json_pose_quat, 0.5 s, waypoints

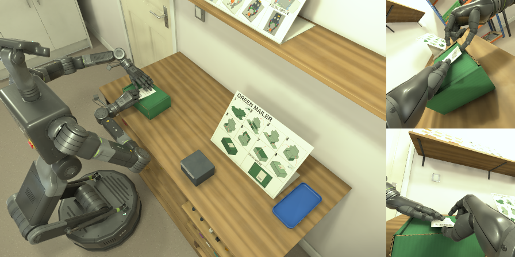R 458 0 928, 85 24 -47, 53 -41 74, 20, tips 17 21 124, 15 67 125, 6 44 74, -10 41 66, -21 39 59. L 541 88 856, 2 -30 -95, -2 95 -30, 30, tips 56 -104 74, 26 -143 98, 5 -154 102, -18 -144 98, -40 -123 85. Base. Camera -72 -973 1932, 45 45 -78, 70 -71 0
{"right": {"position": [0.458, 0.000, 0.928], "rotation": [0.181, 0.689, 0.513, 0.480], "gripper": 0.020, "thumb": [0.017, 0.021, 0.124], "index": [0.015, 0.067, 0.125], "middle": [0.006, 0.044, 0.074], "ring": [-0.010, 0.041, 0.066], "little": [-0.021, 0.039, 0.059]}, "left": {"position": [0.541, 0.088, 0.856], "rotation": [0.007, -0.011, 0.989, -0.150], "gripper": 0.030, "thumb": [0.056, -0.104, 0.074], "index": [0.026, -0.143, 0.098], "middle": [0.005, -0.154, 0.102], "ring": [-0.018, -0.144, 0.098], "little": [-0.040, -0.123, 0.085]}, "base": [0.000, 0.000, 0.000]}

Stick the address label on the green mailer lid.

{"right": {"position": [0.428, -0.019, 0.939], "rotation": [0.181, 0.689, 0.513, 0.479], "thumb": [0.013, 0.020, 0.125], "middle": [0.006, 0.044, 0.075], "ring": [-0.010, 0.040, 0.066], "little": [-0.021, 0.039, 0.058]}, "left": {"position": [0.541, 0.090, 0.849], "rotation": [0.002, -0.015, 0.991, -0.130], "gripper": 0.015, "index": [0.026, -0.142, 0.099], "middle": [0.001, -0.145, 0.110], "ring": [-0.018, -0.142, 0.100]}}
